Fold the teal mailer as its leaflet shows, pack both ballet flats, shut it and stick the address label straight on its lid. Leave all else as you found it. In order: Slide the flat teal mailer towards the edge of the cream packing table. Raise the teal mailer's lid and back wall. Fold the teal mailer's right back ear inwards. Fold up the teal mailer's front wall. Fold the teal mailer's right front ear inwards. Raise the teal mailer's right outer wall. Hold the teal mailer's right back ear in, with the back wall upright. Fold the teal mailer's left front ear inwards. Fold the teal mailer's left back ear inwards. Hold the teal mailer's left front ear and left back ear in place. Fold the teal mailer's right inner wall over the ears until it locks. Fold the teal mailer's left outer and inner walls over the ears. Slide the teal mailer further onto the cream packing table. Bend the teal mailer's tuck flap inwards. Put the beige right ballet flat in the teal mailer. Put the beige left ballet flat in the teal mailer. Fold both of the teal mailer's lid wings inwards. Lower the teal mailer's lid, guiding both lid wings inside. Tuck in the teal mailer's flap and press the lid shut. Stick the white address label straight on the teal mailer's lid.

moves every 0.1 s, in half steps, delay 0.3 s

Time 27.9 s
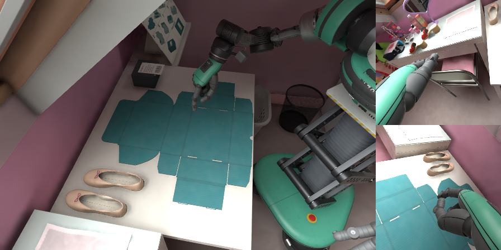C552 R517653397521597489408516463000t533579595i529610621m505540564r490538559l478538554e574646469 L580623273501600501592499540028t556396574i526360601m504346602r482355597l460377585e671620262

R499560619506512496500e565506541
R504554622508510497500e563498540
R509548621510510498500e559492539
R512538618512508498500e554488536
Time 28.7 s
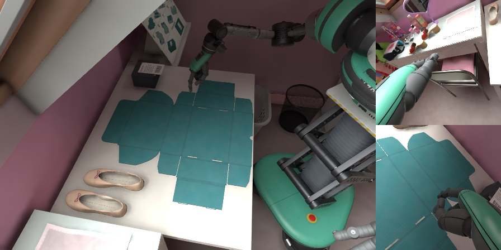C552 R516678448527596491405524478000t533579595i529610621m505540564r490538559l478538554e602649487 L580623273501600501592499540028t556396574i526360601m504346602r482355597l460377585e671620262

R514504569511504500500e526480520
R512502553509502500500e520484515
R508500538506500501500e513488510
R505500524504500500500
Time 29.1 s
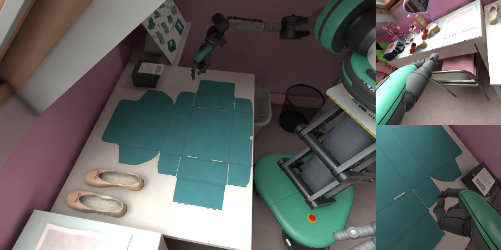C552 R520681469526597499404525484000t533579595i529610621m505540564r490538559l478538554e611645493 L580622273501600501592499540028t556396574i526360601m504346602r482355597l460377585e671620262

R502500510
hold
hold
hold
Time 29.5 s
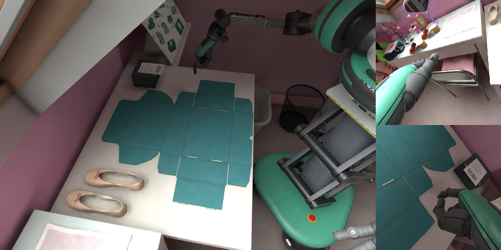C552 R522682478525597503404526486000t533579595i529610621m505540564r490538559l478538554e614643495 L580623273501600501592499540028t556396574i526360601m504346602r482355597l460377585e671620262

R500518500 L484516517500504500500
R497540501 L465534535501508498500
R495560502 L445550552501512498500
R493568501 L432562566499516497500
R496560500 L427568573499518497500
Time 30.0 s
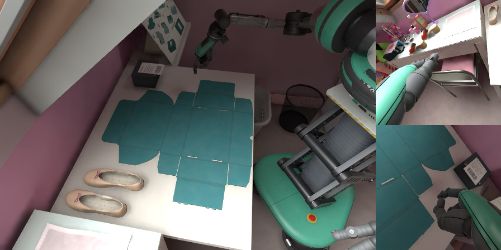C552 R522683478526597503404526486000t533579595i529610621m505540564r490538559l478538554e614643495 L579624274501600501592499538028t556396574i526360601m504346602r482355597l460377585e669621262

R497544501 L426570575501518498500
R500524500 L429570574501516498500
L429570574501516498500
L427570573501518498500
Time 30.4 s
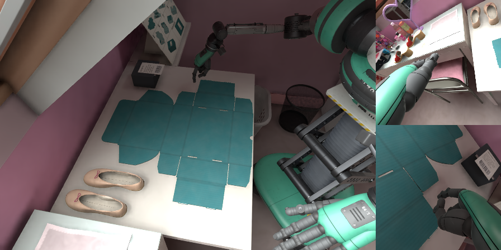C552 R521697478526596503404526486000t533579595i529610621m505540564r490538559l478538554e614646493 L565637287503600501596497528028t556396574i526360601m504346602r482355597l460377585e655630265

L425570572500518500500
L427570573500518500500
L427570573501518498500
L427570573501516498500
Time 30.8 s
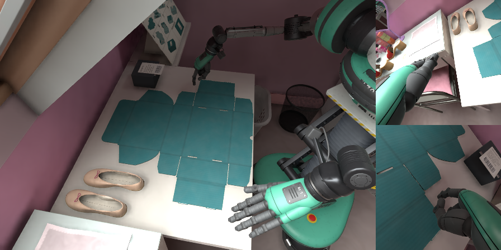C552 R521700478526597503404526486000t533579595i529610621m505540564r490538559l478538554e614646493 L549652304506600501599494515028t556396574i526360601m504346602r482355597l460377585e641637274

L427570573500516500500
L425570572500518500500
L426572570500518500500
L429574569501516498500
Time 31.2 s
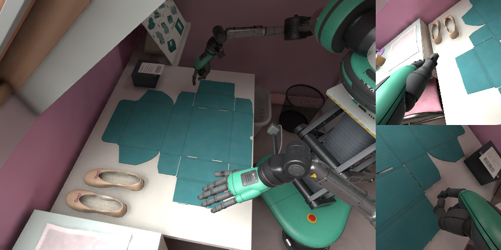C552 R520700478526597504404526486000t533579595i529610621m505540564r490538559l478538554e614646493 L533667320508600500600492502028t556396574i526360601m504346602r482355597l460377585e627642285

L435578564500514500500
L453590549500512500500
L471598531502508501500
L490588513
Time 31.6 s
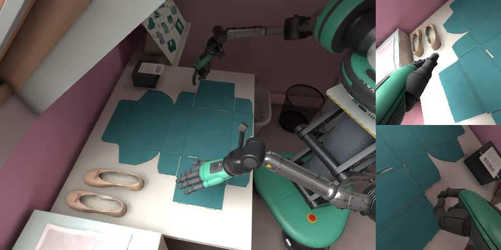C552 R520700478526597504404526486000t533579595i529610621m505540564r490538559l478538554e614646493 L517683336511599498599489488028t556396574i526360601m504346602r482355597l460377585e614643301

L502568501
L504538495
L501514498
hold
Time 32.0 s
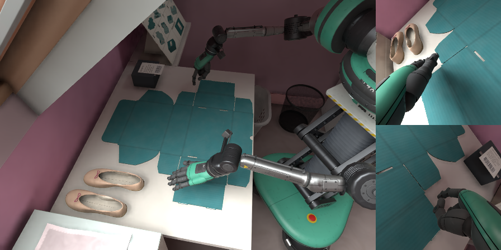C552 R520700479526597503404526486000t533579595i529610621m505540564r490538559l478538554e614646493 L510702344511599498598489482028t556396574i526360601m504346602r482355597l460377585e609644314

hold
R502514501 L503512499
R504526500 L504526500e499500502
R504528500 L504528502
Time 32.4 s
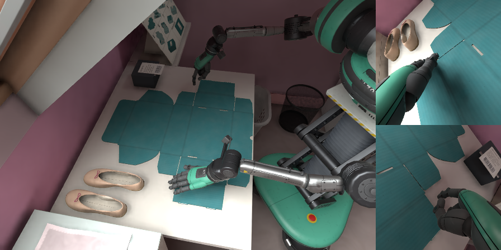C552 R521700478526597503404526486000t533579595i529610621m505540564r490538559l478538554e614646493 L510707344511599498598489482028t556396574i526360601m504346602r482355597l460377585e609645315

R502520501 L501518498
R500512500 L501512498i501497496m500499499
Li501497496m500499499
R501506498501502498500 L501506498499500497500i501497496
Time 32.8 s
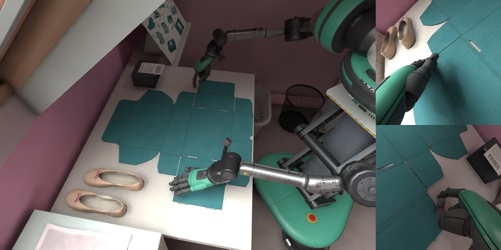C552 R521704479526597504404526487000t533579595i529610621m505540564r490538559l478538554e615647492 L511711344510599498598490482028t556396574i526359601m504346602r482355597l460377585e609645315

Li501498496m500501501
R502506501i500501500 Li501498496m500502502
R504506502 L503504499i500498495m500502501
R516504498 L512500497m500503502
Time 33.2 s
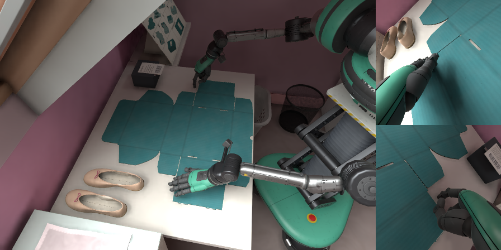C552 R521705478524597503404525487000t533579595i529609621m505540564r490538559l478538554e615648492 L511712344509600499598491482030t556396574i527358599m504344599r482355597l460377585e609645316

R530502496i500501500 L527496494i500499498m500504504
R550502491 L543496492i500500501m500506507
R565500487 L555496489i500502503m500507507
R570500484 L563498486i500501502m500506506
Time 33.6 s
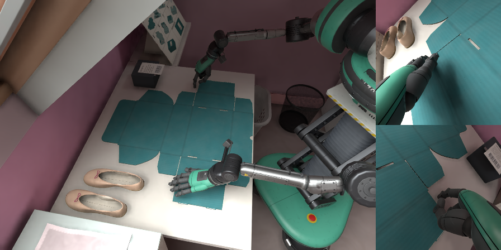C552 R522705478524597503404524487000t533579595i528612621m505540564r490538559l478538554e617648492 L512712344509600498598490482031t556396574i527356596m504344598r482355597l460377585e610646315

R569500486i501497501 L565502487501502498500m500503504
R569502486i501497501 L565502487
R567502485i500496501 L563502486
R567500485i500496502 L563502486
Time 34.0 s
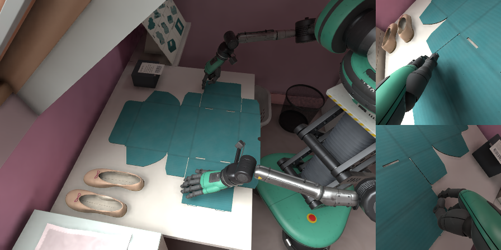C552 R534705476525597503404525487000t533579595i529612621m505540564r490538559l478538554e628649491 L522711342509600498598491482028t556396574i527357597m504349603r482355597l460377585e620652305

R567502485i500496502 L562502488m500502503
R564502488 L559502489499502497500
R554500491i500496501 L550502489m500502503
R533502495 L531500494m500502503
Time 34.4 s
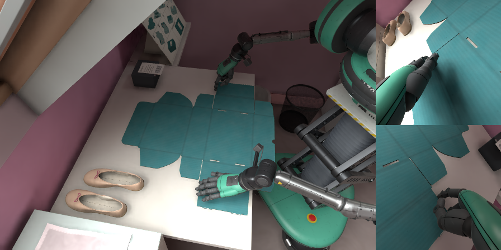C552 R548705473525597504404525487000t533579595i529611621m505540564r490538559l478538554e643647488 L536712339509600498598491481029t556396574i527356597m504347602r482355597l460377585e631656296

R512502498i500498500 Lm500501501
Lm500502502
Lm500503503
R500498500 L500498500m500502501
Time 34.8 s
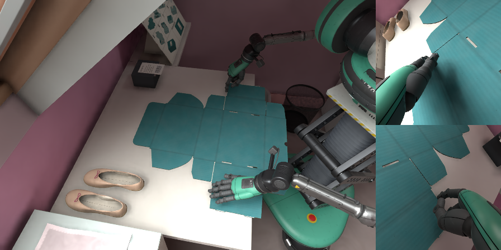C552 R559705471525597504404525487000t533579595i529609622m505540564r490538559l478538554e653645485 L546712337509600498598491481030t556396574i527356597m504346602r482355597l460377585e640657291

R492482503499500502500 L502480501500504500500
R482466507497502507500 L510458502501510503500e501484478
R471470516489504519500i500501500 L538452503502526505500m501498497
R466482524479504533500i500502500 L571464507505544509500
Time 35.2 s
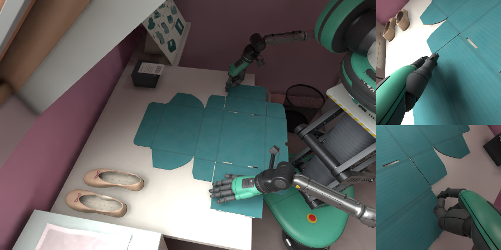C552 R560705471525597504404526487000t533579595i529609621m505540564r490538559l478538554e653645485 L546711337509600498598491481029t556396574i527356597m504348604r482355597l460377585e640657291

R466492529474504539500 L586476513508552512500m500496495
R463496530474506541500 L583486519509552510500
R458500527471502537500 L578500527511552509500
R449504522468494534500 L570512535516552509500
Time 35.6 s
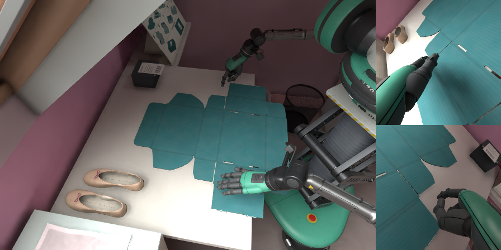C552 R553699474512599495401511487000t533579595i529609622m505540564r490538559l478538554e655646483 L554703338504600498592496462027t556396574i527356597m505351608r482355597l460377585e646653283

R443506515467486527500 L568518538517552507500
R440508509464480522500 L568518540516552509500m500496496
R437508503463476521500 L566520539516552509500
R438508502463474521500 L566522539516552509500m500497496
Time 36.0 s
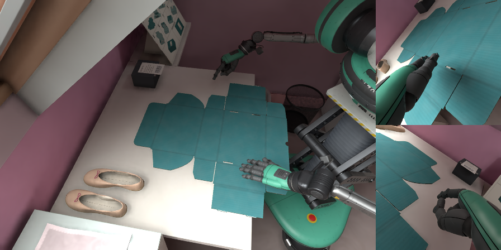C552 R543699479484595473403481488000t533579595i529610622m505540564r490538559l478538554e655651479 L571702343496600507571508430028t556396574i527356597m504350607r482355597l460377585e658647275

R438510502463476519500 L566528539516552509500m500498497
R442510503467478516500 L561536535515548506500m500500499
R455508502475482513500 L538546523509530504500
R469506502483488510500 L517550512506512502500
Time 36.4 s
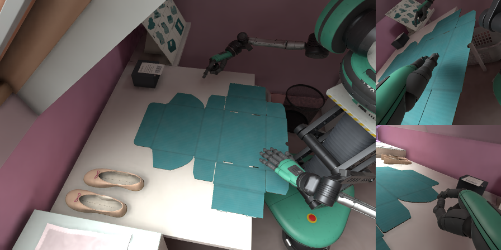C552 R529700479477580444410461480000t533579595i529610622m505540564r490538559l478538554e636659479 L586706353494598520537521410029t556396574i527356597m504347603r482355597l460377585e662646274

R484504502489494504500 L506534502502504501500
hold
hold
hold
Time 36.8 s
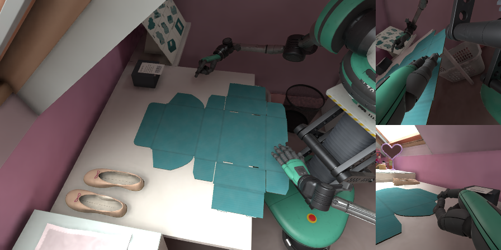C552 R519701478479564426418447478000t533579595i529610622m505540564r490538559l478538554e614661478 L594715358496596529514529405029t556396574i527356597m504347602r482355597l460377585e663650277

L500514500
L501530503500498504500
L501534503502498510500
L497532501503500514500
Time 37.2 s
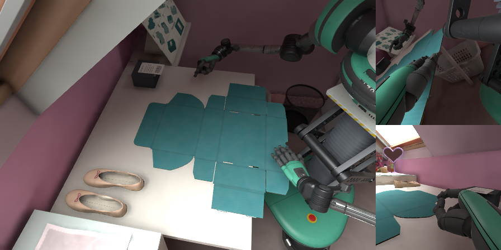C552 R519701478479563425418447478000t533579595i529610622m505540564r490538559l478538554e612660478 L595717358496596529513529405029t556396574i527356597m504347602r482355597l460377585e663651278

L496532500502500516500m500501502
L494532499502500516500m500501502
L493530501504500517500
R500500496 L490530502504500517500
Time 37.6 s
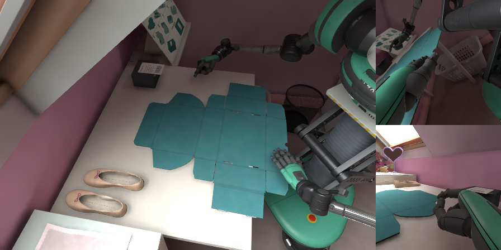C552 R519701478479563425418447478000t533579595i529610622m505540564r490538559l478538554e612660478 L594723359489595530512532406030t556396574i527356597m504346600r482355597l460377585e665654280

R494502473498498499500 L490528502502500516500
R485506448496496498500 L491524500500500515500
R479508428496494498500 L496516500m501501501
R477508416494494498500 L497506501498500504500
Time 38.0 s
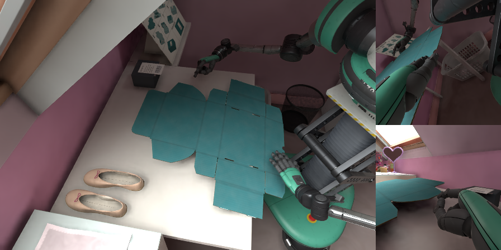C552 R518701478479563425418447478000t533579595i529610622m505540564r490538559l478538554e612661478 L592730359477591534508536407030t556396574i527356597m504345601r482354596l460377585e667657284

R477506412491490496500
R478506414489488495500 L502498501499500497500m501502502
R482504427489488495500 L507488499498500490500e491486485
R485502443492490494500 L510474498496500485500m500502502r500502501e489478476
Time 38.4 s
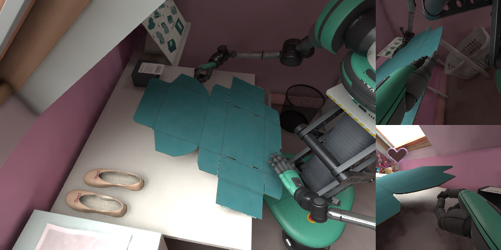C552 R515703463483560422418447477000t533579595i529610622m505540564r490538559l478538554e611664473 L590733359471589534505537407030t556396574i527356597m504346601r482354596l460377585e668659286

R492500468i500501499 L514454497497500488500r500501501e498470469
R498500490498498499500 L513438501500498491500m499500500
L480436515502490490500m500499499
L440444533506482487500m500499499
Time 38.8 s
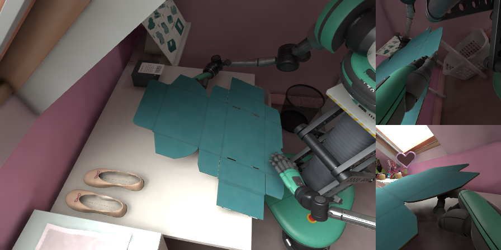C552 R511704448491555417418448474000t533579595i529610622m505540564r490538559l478538554e606666468 L591731359474591533507536407029t556396574i527356597m505347603r482355597l460377585e667657284

L414452543508478486500
Ri500499500 L406460546508476486500
L412480543506476487500
L424504535505480489500
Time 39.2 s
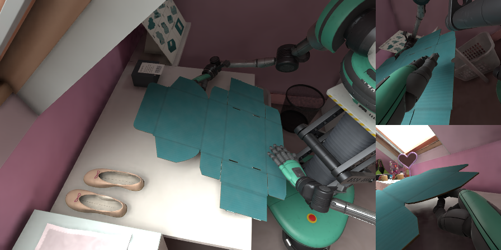C552 R511704446494554416418449473000t533579595i529611621m505540564r490538559l478538554e605666467 L590719361481593532514535408029t556396574i527356597m505347603r482355597l460377585e664654280

Ri500499501 L452528521
R503498499 L479540508503496499500
R503490499497494507500 L495538502
R503480497492488514500i500501500 L498530499
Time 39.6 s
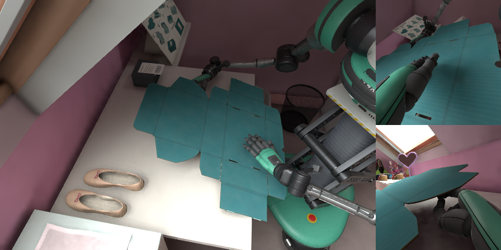C552 R511704446494554416418449473000t533579595i529609621m505540564r490538559l478538554e605666467 L569713372485593534535537414029t556396574i527356597m505347602r482355598l460377585e650658288

R504470495489480519500i500501500 L501530498l500501501
R506466496488476523500 L503536499l500501501
R504470495489480521500i501501499 L503542499r500504504l500501501
R504478495492484518500 L505544498r500505506l500503504e492504509
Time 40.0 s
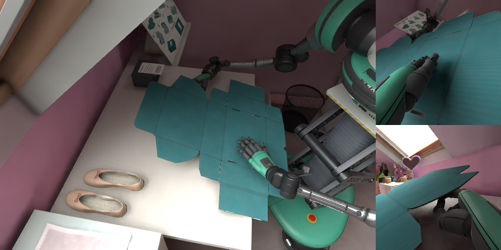C552 R511702445495551414422444471000t533579595i529609622m505540564r490538559l478538554e603665467 L566720373485592536537539415030t556396574i527356597m505346601r483353595l460377584e648661293

R503486499500484520500 L505536498r500505506e489500504
R503492503509482524500i501502499 L505530498i500504505r500505506
R512494503519478528500 Lm500506507r500506507l501503504
R523490501523472527500i502501500 L506526496488500493500i500505506m500506508r500506508l501503504
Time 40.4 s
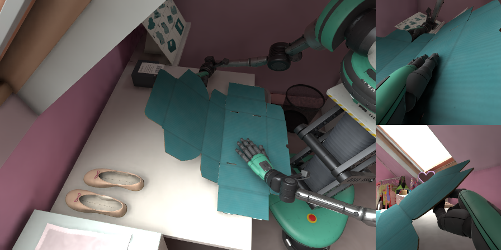C552 R513696444500544410437430466000t533579595i528608622m505540564r490538559l478538554e595663466 L565725373482591538536542417033t556396574i527353593m504342596r482351592l460375581e649663296

R545478496528470516500e536498533 Lt500501502i500506506m500506508r500506508l501504505
R568468490533470505500 Li500506507m500507509r500508509l501504506
R577460488537474501500 Lm500508509r500509510l501505506
R573456492542480503500i502499500 Lt499501503i500505506m500508509r501509510l501504505
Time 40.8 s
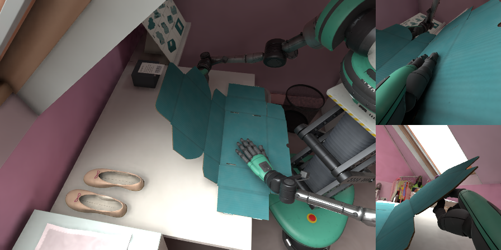C552 R516694445505554416458425449000t533578595i528611621m505540564r490538559l478538554e591659469 L565725373482590539536543417032t556395573i527353593m504342597r482351592l460375582e649663296

R567462492544488508500t500499500 Li500506507m500508509r501510510l501503503
R560472491546492515500 Li500507507m500510510r501509510
R554484491547494518500i501499500 Lt501502503i500507507m500510510r501509510l501502503
R548490490545496517500t500500499 Li500507507m500510510r501509510
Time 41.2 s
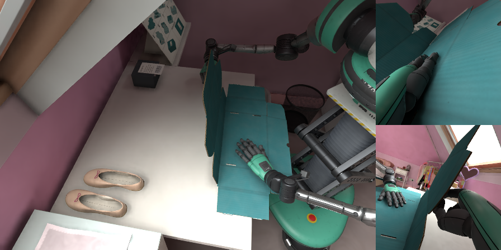C552 R532687444517576437472443423000t533578595i529611621m505540564r490538559l478538554e607659479 L565725373482590539536543417031t556396573i527354594m504344599r482354596l460377585e648663296

R539496491537496516500i501498501 Li500505506
R529498493529496513500 Li500505506m500510510r501508509
R515500496517496505500 Lm500510511r501508508
Ri501497501 Li500507508r501507508
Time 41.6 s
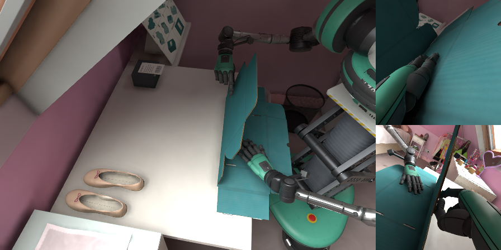C552 R544683444509595469480471406000t533578595i529611621m505540564r490538559l478538554e622655486 L565724374482590539536543417030t556396574i527356595m504346600r482355597l460378586e648663296

Rt500500501 Lr501508508l501501501
Lt500502502i499507508
hold
R496502498i500498501 Lt499501502i499507508m500510511l500501500
